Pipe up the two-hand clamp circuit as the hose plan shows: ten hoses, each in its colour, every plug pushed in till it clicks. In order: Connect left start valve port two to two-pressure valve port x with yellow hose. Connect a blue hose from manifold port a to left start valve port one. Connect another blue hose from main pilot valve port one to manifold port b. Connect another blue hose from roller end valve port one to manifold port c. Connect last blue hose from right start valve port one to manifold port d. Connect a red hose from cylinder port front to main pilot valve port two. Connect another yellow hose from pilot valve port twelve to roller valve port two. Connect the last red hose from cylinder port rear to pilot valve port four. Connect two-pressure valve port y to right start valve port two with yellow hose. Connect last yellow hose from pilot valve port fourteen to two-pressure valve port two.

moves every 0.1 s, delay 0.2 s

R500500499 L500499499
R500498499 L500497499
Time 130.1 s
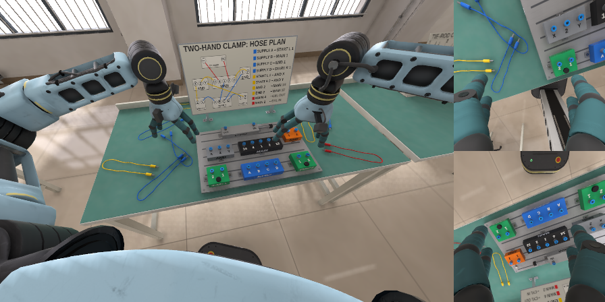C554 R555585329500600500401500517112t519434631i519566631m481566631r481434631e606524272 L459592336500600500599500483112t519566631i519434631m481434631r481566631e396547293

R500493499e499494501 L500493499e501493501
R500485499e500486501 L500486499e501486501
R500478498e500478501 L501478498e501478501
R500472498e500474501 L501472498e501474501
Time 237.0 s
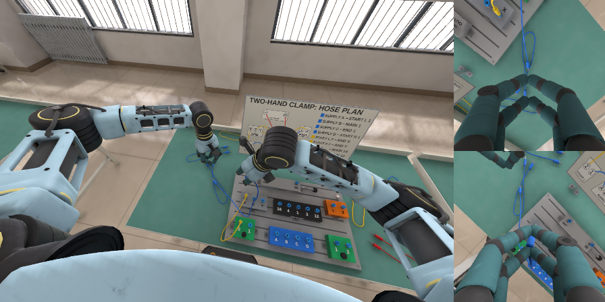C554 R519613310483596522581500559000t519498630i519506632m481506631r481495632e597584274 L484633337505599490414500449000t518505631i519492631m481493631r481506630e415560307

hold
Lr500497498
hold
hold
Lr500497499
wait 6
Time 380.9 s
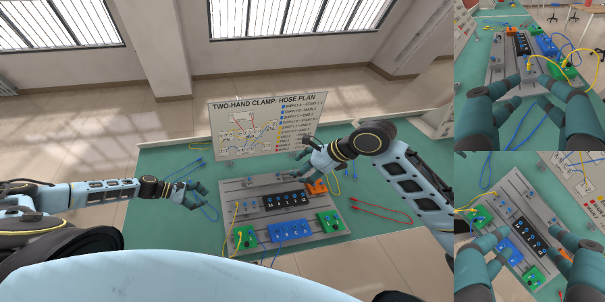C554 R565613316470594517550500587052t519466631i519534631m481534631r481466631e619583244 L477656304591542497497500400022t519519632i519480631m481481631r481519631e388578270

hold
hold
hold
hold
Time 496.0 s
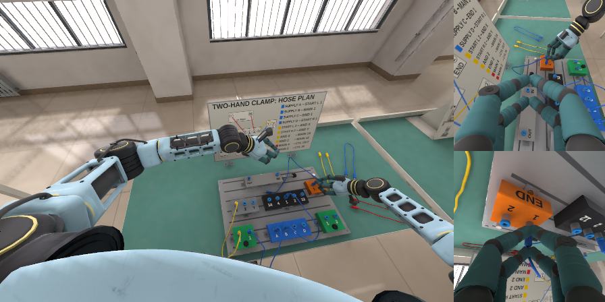C554 R615671328462581545424500435000t519495629i519506631m481506631r481494630e619584242 L546621339578560520525500403000t519507631i519494630m481493630r481506630e430585303

Rt500495501m500508500r500491501 Li500503499
Rm500502500r500497500 Lt500499499
R498498499r500501500
R497497499m500498500
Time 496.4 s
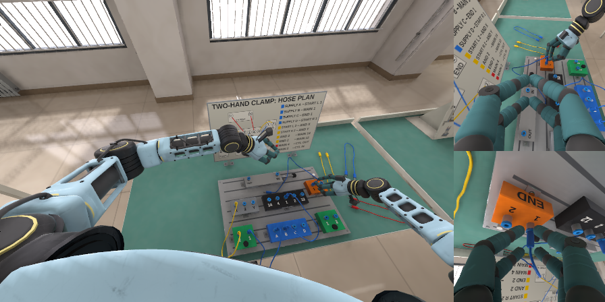C554 R615671328462581545424500436013t519485631i519514631m481517631r481483631e619584242 L546621339577560520525500403000t519507630i519494630m481493630r481506630e430585303

R497497499
R498497499
hold
hold
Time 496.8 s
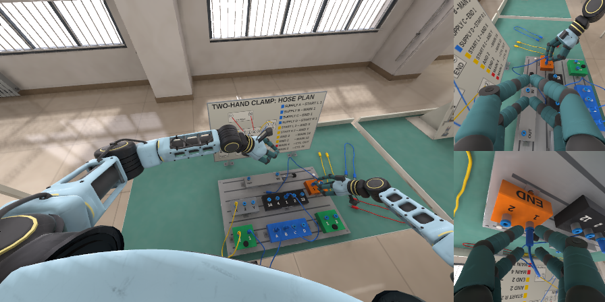C554 R614671328462581545423500436014t519485631i519515631m481515631r481485631e619583241 L546621339578560520525500403000t519507630i519494630m481493630r481506630e430585303

Rt500505500i500495500m500495500r500505500
Lt500498500
Rt500505500r500505500
Rt500505500i500495500m500495500r500505500
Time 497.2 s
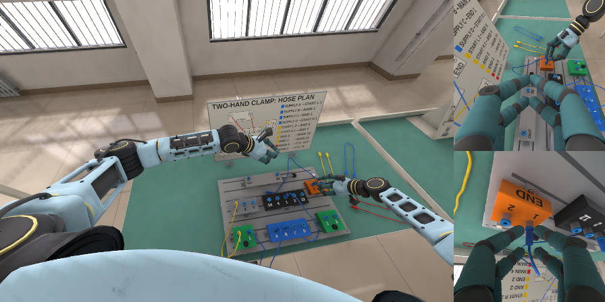C554 R614671328462581545424500436008t519488631i519512631m481512631r481488631e619583241 L546621338578560520525500403000t519507630i519494630m481493630r481506630e430585303

Rt500505500i500495500m500495500r500505500 Lt500497499
Rt500505500i500495500r500505500
Rt500505500i500495500m500495500r500506500
Rt500506500i500494500m500494500r500507500 Lt500498499
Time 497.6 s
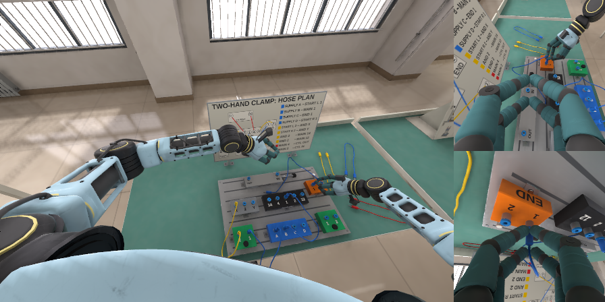C554 R614670328462581545423500436000t519494632i519507632m481509632r481491632e619583241 L546621339578560520525500403000t519507631i519494630m481493630r481506630e430585303

Ri500493499m500493499r500508499
Rt500506497i500492496m500491496r500509496
Rt500518490i500474485m500474485r500527484
Rt500528481i500460469m500459469r500541468
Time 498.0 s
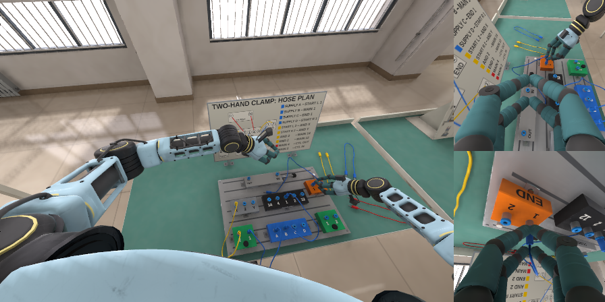C554 R614670328462581545423500436000t519495633i519507633m481509633r481492634e620583241 L546621339578560520525500403000t519507631i519494630m481493630r481506630e430585303

Rt500535472i500452453m500451453r500549452
hold
R498502499
R498504499t500533474m500454454
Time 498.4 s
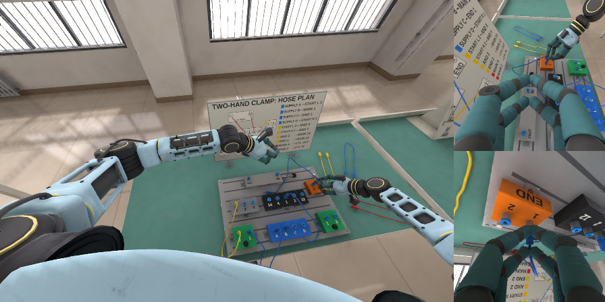C554 R614670328462581545423500436000t519498631i519506632m481506632r481494632e620583241 L546621339578560520525500403000t519507631i519494630m481493630r481506630e430585303

R498506499
R498507499r500547454
R498509499t500531476i500454457m500456459r500545458
R499511499t500528480i500457464m500459466r500542465
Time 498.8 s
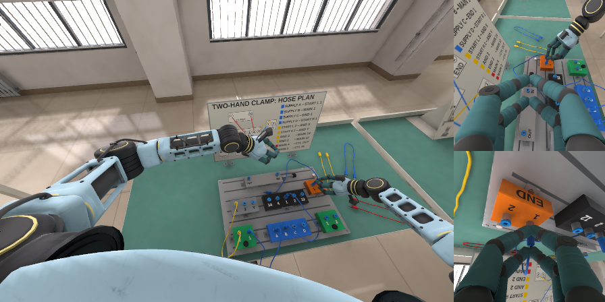C554 R615671329462580546423500436000t519498631i519506632m481506632r481494632e619584242 L546621339578560520525500403000t519507631i519494630m481493630r481506630e430585304

R499511498t500525484i500461471m500463472r500538471
Rt500522487i500465476m500467477r500533477
Rt500518490i500470482m500472483r500528483
Rt500515493i500476487m500478488r500522488
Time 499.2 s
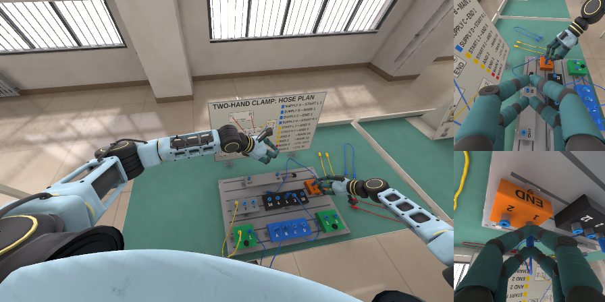C554 R615672330461580547423500436000t519497631i519507632m481506632r481495632e619585243 L546621339578560520525500403000t519507631i519494630m481493630r481506630e431585304

Rt500511495i500482491m500484492r500516492
Rt500511495
Rt500512494i500480490m500482491r500517491
Rt500513493i500479489m500481490r500519490
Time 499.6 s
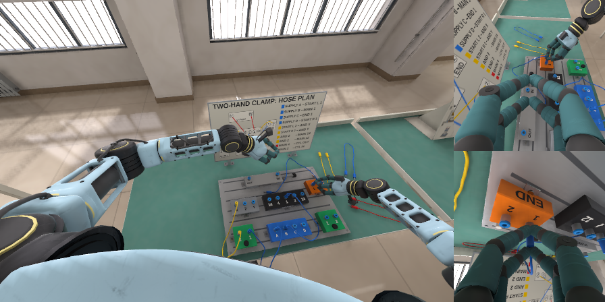C554 R615672329462580547423500436000t519497631i519507633m481507632r481495631e619585243 L546621339578560520525500403000t519507631i519494630m481493630r481506630e431585304

Rt500514493i500478489m500479490r500520490
Ri500477488m500478489r500521489
Rt500515492i500475486m500477488r500522488
Rt500516491i500474485m500476487r500523487
Rt500517491i500473484m500475486r500524486
Rt500517490i500472483m500474485r500525485
Rt500518490i500471482m500473484r500526484
Rt500519489i500470481m500472483r500527483
Ri500469480m500471482r500528482
Rt500520488i500468479m500470481r500529481
Ri500467478m500469480r500530480
Rt500521487i500466477m500468479r500531479
Rt500522486i500465476m500467478r500532478
Rt500523486i500464475m500466477r500533477
Rt500523485i500463473m500465475r500534476
Rt500524485i500462473m500464475r500535475
Rt500524484i500461471m500463473r500536474
Rt500525483i500461470m500462472r500536472
Rt500526483i500460469m500461471r500537472
Rt500526482i500459467m500461469r500538470
Rt500527481i500458466m500460468r500539469
Ri500457465m500459467r500539468 Lr500497499
Rt500528480i500457464m500458466r500540467
Rt500528479i500456462m500458464r500541465
Rt500529479i500455461m500457464r500541464
Rt500529478i500455460m500457462r500542463
Rt500530478i500454459m500456461r500543462
Rt500530477i500454457m500455460r500543460
Rt500531476i500453456m500455458r500544459
Rt500531475i500453454m500454457r500544457
Rt500532475i500452454m500454456r500545457
Rt500532474i500452452m500453455r500545455
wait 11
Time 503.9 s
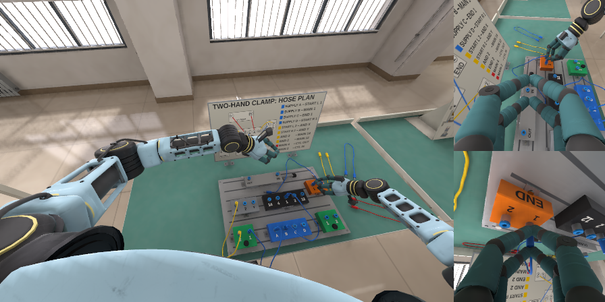C554 R615672329462580546423500436000t519499630i519507633m481507632r481496631e619585243 L546621339578560520525500403000t519507631i519494630m481493630r481507630e431585304

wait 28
R499506498
R499503498
R499500498
R499498498t500531475i500452453m500454456r500545456
R499497498t500522484i500461468m500462470r500536471
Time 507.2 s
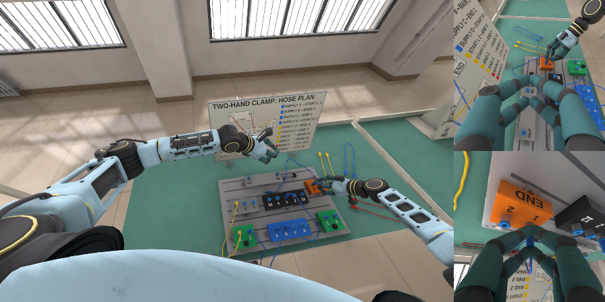C554 R615672329462580546423500436000t519499630i519507633m481507632r481496631e619585242 L546621339578560520525500403000t519507631i519494630m481493630r481507630e431585304

R499498498t500503495i500485489m500486490r500512491
Rt500488501i500505498m500506499r500492500
Rt500488501i500508499m500509499r500489500
Rm500510500r500488500 Lr500496499
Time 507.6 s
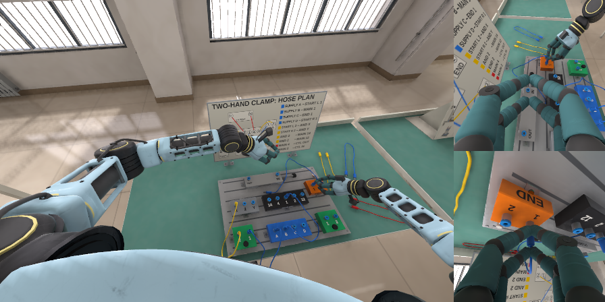C554 R614671328462581545423500436000t519495629i519507631m481507631r481494630e619584241 L546621339578560520525500403000t519507631i519494630m481493630r481507630e430585303

Rm500509501
Ri500503500m500503500r500497500
R499498499r500501500
R500491497m500498500
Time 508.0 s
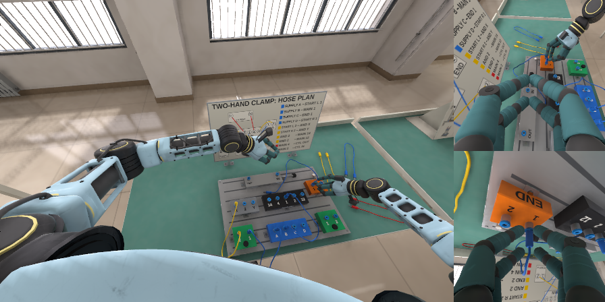C554 R614671328462581545424500436013t519485631i519514631m481516631r481483631e619584241 L546621339578560520525500403000t519507631i519494630m481493630r481506630e430585303

R502483495t500493500i500507500m500505500r500495500
R504471493t500481500i500519500m500517500r500482500
R505464492m500518500
R504464493
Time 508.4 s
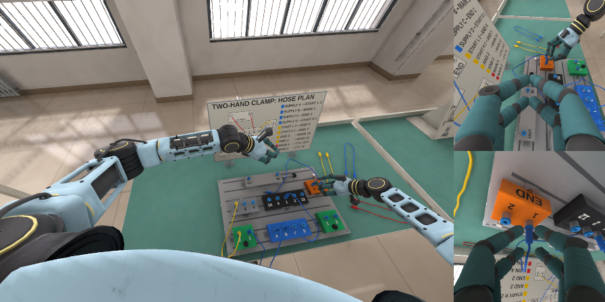C554 R615668327462581545423500436020t519482631i519518631m481518631r481482631e622580239 L546621338578560520525500403000t519507631i519494630m481493630r481506630e430585303

R502468494r500494500
R500472496 Lr500497498
R500473498
R498474498
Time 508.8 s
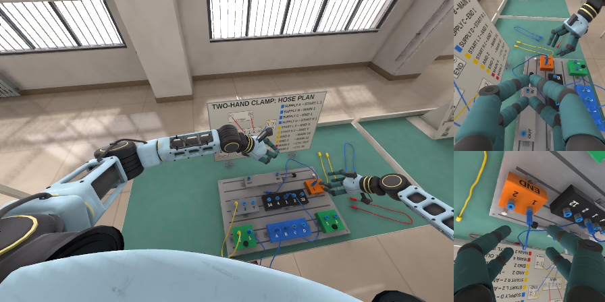C554 R617654325463581545423501436051t519466631i519534631m481534631r481467631e626573234 L546621339578560520525500403000t519507631i519494630m481493630r481506630e430585303

R496475498
R491476498
R484477499 Lr500497499
R472478499
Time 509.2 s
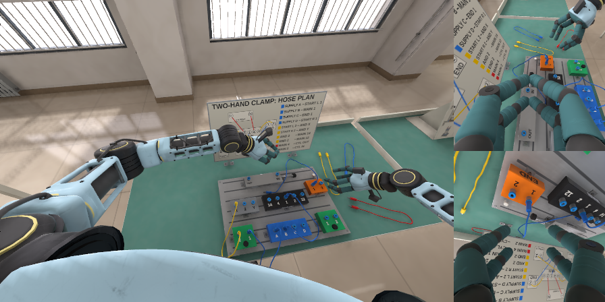C554 R616647325463581545423501436051t519466631i519534631m481534631r481467631e627567231 L546621339578560520525500403000t519507631i519494630m481493630r481506630e430585303

R458481499
R443482500
R434483500
R434485500e500500507
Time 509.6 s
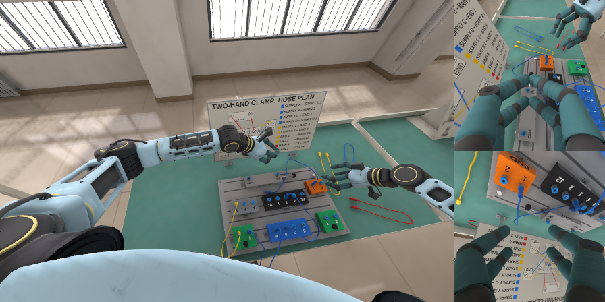C554 R605639325463581545423501436052t519466631i519534631m481534631r481467631e628564229 L546621339578560520525500403000t519507631i519494630m481493630r481506630e430585303

R441487500
R454490500
R467493499
R481495499
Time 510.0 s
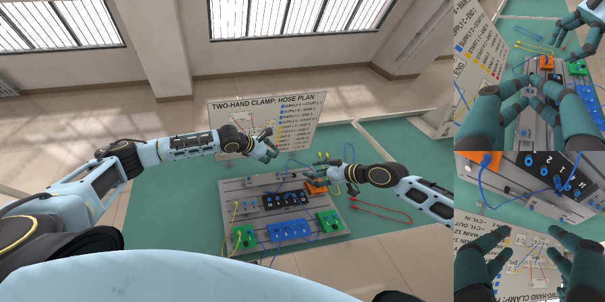C554 R584634325463581545423501436052t519466631i519534631m481534631r481466631e628565232 L546621339578560520525500403000t519507631i519494630m481493630r481506630e430585303

hold
hold
hold
hold
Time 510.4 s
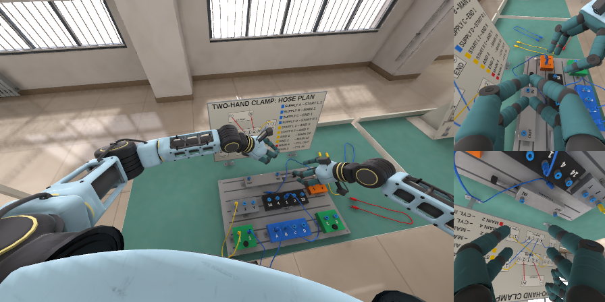C554 R577633325462581545423500436052t519466631i519534631m481534631r481466631e628565233 L546621339578560520525500403000t519507631i519494630m481493630r481506630e430585303

hold
R499500499
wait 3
R498500499 B500498501
B502492505
B504483511
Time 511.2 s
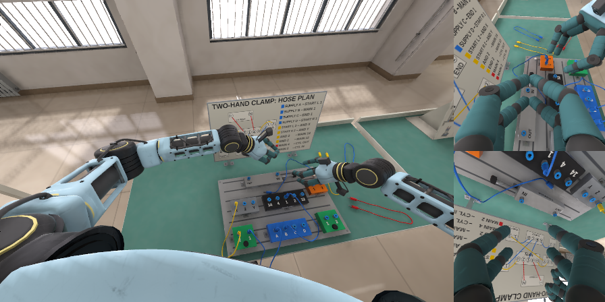C554 R577633325462581545423500436052t519466631i519534631m481534631r481466631e628565233 L546621339578560520525500403000t519507631i519494630m481493630r481506630e430585303

R502500499 Lm500504499 B506474516
B507465521
B509458525
B511452529
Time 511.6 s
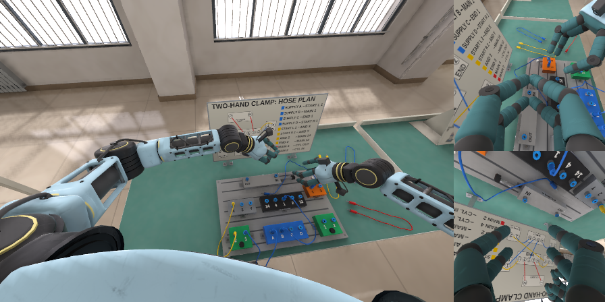C554 R578633324463581545423500436052t519466631i519534631m481534631r481466631e627566231 L546621339578560520525500403000t519507631i519494630m481493630r481506630e430585304

B512448532
B513445535
B513443536
B514442536
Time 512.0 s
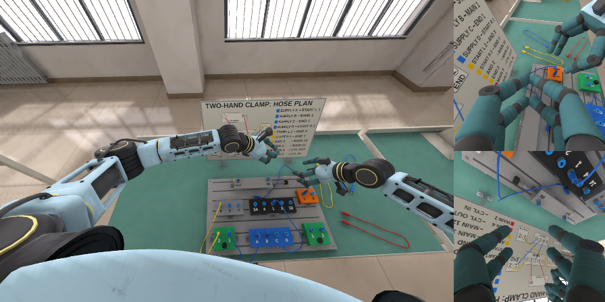C554 R577633325462581545423500436052t519466631i519534631m481534631r481466631e628566233 L546621339578560520525500403000t519507631i519494630m481493631r481507630e430585304

B513443535
B513445533
B512449531
B510455528
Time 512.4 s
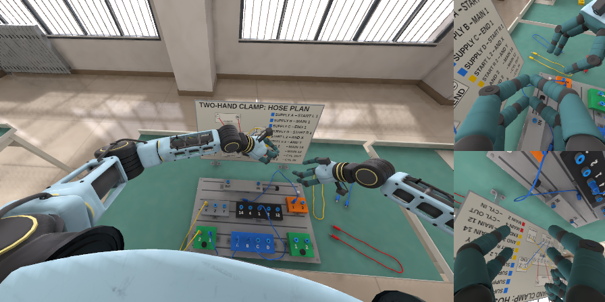C554 R577633325462581545423500436052t519466631i519534631m481534631r481466631e627565233 L546621339577560520525500403000t519507631i519494630m481493631r481507630e430585304

B508462524
B507469519
B505477514
B503486509
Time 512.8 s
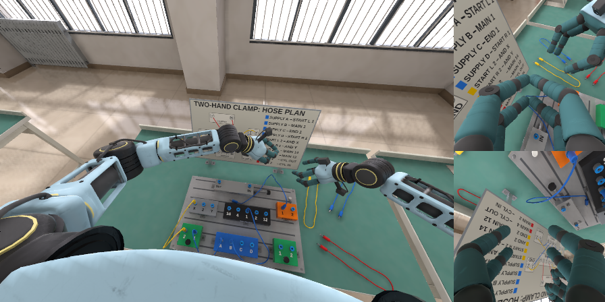C554 R576633324462581545424500436052t519466631i519534631m481534631r481466631e627566233 L545621339577560520525500403000t519507631i519494630m481493631r481507630e429585303

hold
hold
hold
hold
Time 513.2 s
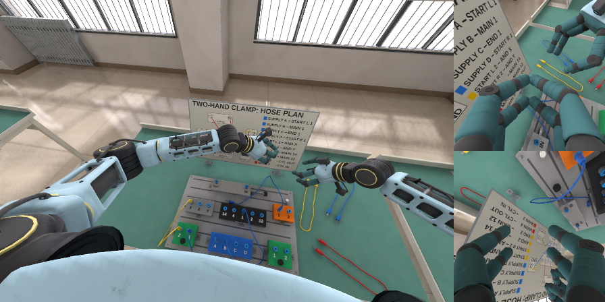C554 R576633324462581545424500436052t519466631i519534631m481534631r481466631e627565233 L545621338578560520525500403000t519507631i519494630m481493631r481507630e429585303

hold
R500501499500501500500t500501500i500499500m500499500r500501500 L500500499
R495503500498505499500t500512500i500488500m500488500r500512500 L492500500
R488506501496510497500 L480501501
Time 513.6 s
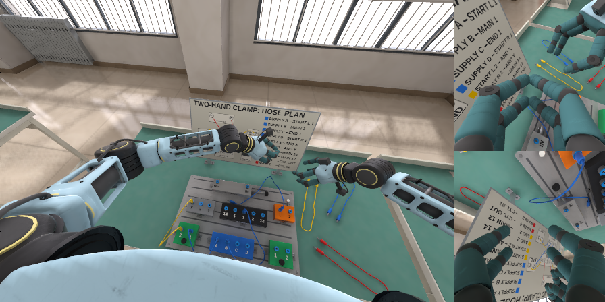C554 R577633324463581545423500436051t519467631i519534631m481534631r481467631e628565233 L545621339577560520525500403000t519507631i519494630m481493631r481507630e430585303

R479511504492519495500t500512500i500488500m500488500r500512500 L465502502
R473517506489527494500i500495500m500495500r500505500 L452504504
R466522510487536494500i500495500m500495500r500504500 L440506505
R461528513488542495500t500504499i500495499m500495499r500505499 L431507506e448483481
